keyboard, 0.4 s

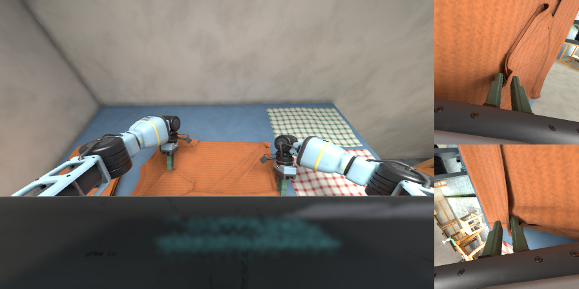R 275 609 225, -4 71 -71, 1 71 71, 16. L -222 609 344, -4 74 -67, -1 -67 -74, 15. Base. Head 0 52. Camera 1438, 0 78 62, 100 0 0

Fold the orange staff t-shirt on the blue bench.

R> d2 r27 w39 i5 z9 L> d1 r29 w35 i8 l1 z9
